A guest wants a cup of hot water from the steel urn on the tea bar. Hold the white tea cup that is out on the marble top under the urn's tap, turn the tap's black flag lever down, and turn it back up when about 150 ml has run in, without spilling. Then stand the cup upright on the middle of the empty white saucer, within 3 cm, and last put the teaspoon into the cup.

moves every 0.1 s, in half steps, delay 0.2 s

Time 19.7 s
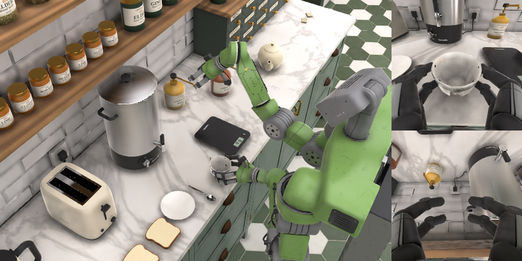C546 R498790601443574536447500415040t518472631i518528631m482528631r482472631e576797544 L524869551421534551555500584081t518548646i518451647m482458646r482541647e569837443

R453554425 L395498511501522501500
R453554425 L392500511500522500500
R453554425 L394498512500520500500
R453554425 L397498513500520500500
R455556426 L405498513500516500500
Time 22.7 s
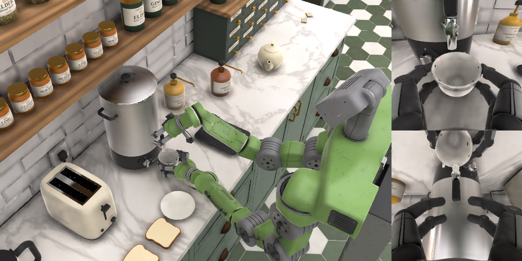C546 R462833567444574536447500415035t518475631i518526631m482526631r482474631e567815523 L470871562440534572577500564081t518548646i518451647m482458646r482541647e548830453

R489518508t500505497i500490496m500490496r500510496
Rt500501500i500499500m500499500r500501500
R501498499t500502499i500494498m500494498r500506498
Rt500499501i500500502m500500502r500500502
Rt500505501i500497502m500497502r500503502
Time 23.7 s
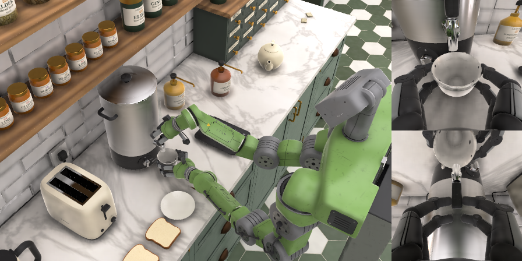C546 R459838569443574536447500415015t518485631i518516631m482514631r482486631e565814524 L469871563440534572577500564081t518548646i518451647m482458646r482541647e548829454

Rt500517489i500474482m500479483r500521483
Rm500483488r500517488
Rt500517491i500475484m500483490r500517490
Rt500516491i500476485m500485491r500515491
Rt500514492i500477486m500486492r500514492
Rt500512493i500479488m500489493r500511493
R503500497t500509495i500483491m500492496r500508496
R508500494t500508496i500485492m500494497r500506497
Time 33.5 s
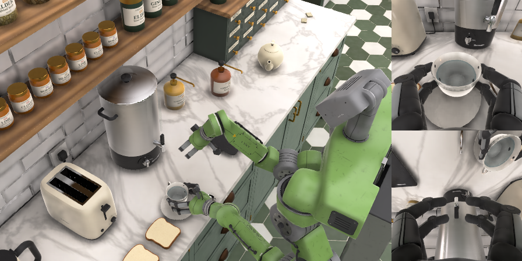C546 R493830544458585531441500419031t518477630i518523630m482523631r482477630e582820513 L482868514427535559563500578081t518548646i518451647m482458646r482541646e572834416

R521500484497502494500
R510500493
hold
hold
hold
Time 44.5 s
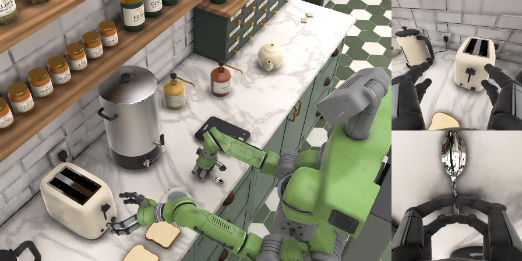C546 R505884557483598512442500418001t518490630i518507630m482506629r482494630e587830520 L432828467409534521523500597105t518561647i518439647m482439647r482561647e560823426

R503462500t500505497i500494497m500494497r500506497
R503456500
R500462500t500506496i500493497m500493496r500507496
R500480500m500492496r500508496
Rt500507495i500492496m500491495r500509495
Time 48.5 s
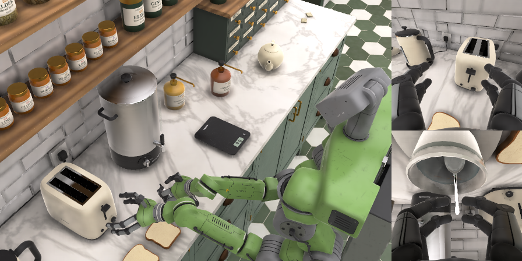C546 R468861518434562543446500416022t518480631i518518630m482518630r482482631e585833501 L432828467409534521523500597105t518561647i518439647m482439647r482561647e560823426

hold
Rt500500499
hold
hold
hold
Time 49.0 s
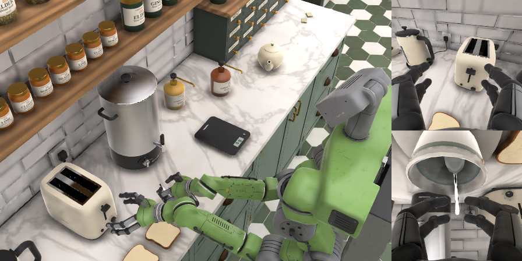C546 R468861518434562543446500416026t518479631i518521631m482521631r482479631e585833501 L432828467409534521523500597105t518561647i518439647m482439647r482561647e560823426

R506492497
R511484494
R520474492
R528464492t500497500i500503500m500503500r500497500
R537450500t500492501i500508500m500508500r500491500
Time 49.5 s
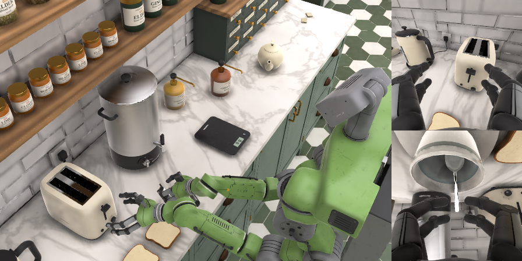C546 R469860517434562543446500416026t518479630i518521630m482521631r482479631e586833501 L432829467409534521523500597105t518561647i518439647m482439647r482561647e560823426

R545442511499500496500t500488503i500513504m500513504r500486504
R552436530497500494500t500487509i500517512m500517512r500483512
R555432544496500493500t500484515i500517515m500517515r500483515
R558430552496500493500t500486512i500513511m500514511r500487511
R555432552496502493500i500507505
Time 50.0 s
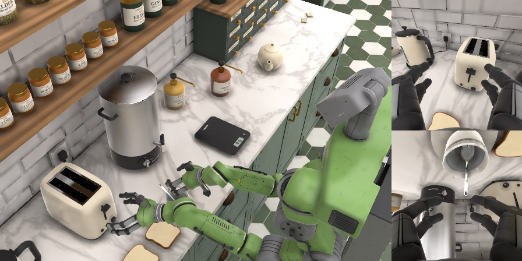C546 R480846520436564541446500416058t518464637i518538639m482538639r482462639e591833502 L432828467409534521523500597105t518561647i518439647m482439647r482561647e560823426

R547444544496502493500m500503501
R535456533497502494500i500501500
R523472523499500496500t500499500
R513486513t500499500
hold
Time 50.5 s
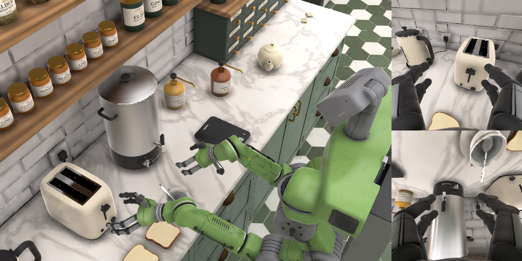C546 R491831531439569539446500416079t518453647i518548647m482548647r482452647e594831506 L432828467409534521523500597105t518561647i518439647m482439647r482561647e560823426

hold
R503498500
hold
hold
hold
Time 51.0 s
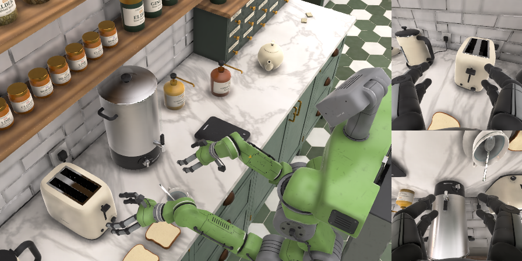C546 R492830532439569539446500416080t518452647i518548647m482548647r482452647e594830506 L432828467409534521523500597105t518561647i518439647m482439647r482561647e560823426

hold
hold
hold
hold
hold
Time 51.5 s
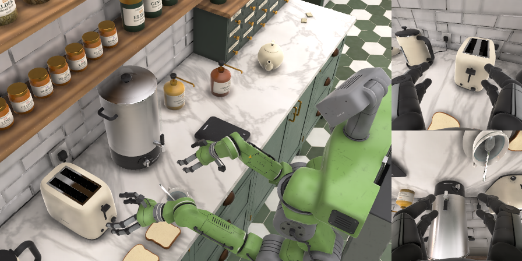C546 R492830532439570539446500416080t518452647i518548647m482548647r482452647e594830506 L432828467409534521523500597105t518561647i518439647m482439647r482561647e560823426

hold
hold
hold
hold
hold
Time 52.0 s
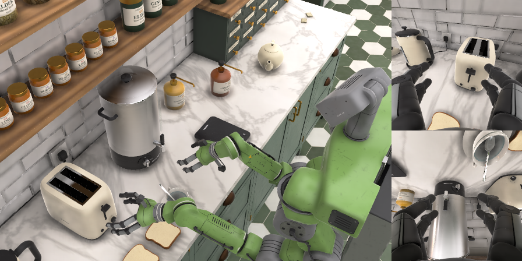C546 R492830532439570539446500416080t518452647i518548647m482548647r482452647e594830506 L432828467409534521523500597105t518561647i518439647m482439647r482561647e560823426

hold
hold
hold
hold
hold
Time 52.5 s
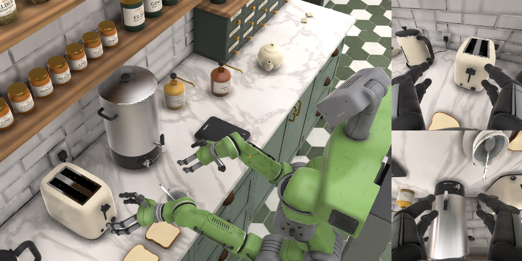C546 R492830532439570539446500416080t518452647i518548647m482548647r482452647e594830506 L432828467409534521523500597105t518561647i518439647m482439647r482561647e560823426

done
